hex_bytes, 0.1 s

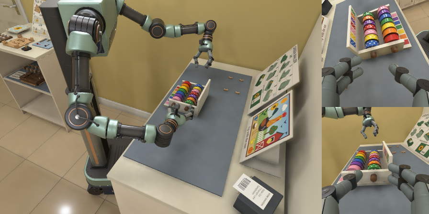R 109 659 755, 42 16 89, 90 0 -43, 45, tips 0 -32 146, 12 31 147, -12 30 147. L 245 635 1113, -21 70 -68, -77 31 56, 47, tips 0 33 145, 12 -32 147, -12 -30 147. Base. Camera 782, 0 66 76, 100 0 0

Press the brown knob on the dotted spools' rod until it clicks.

800800800800800800A40800800800800800800800800800800800800800800800A26800800800800800800800800800800800800
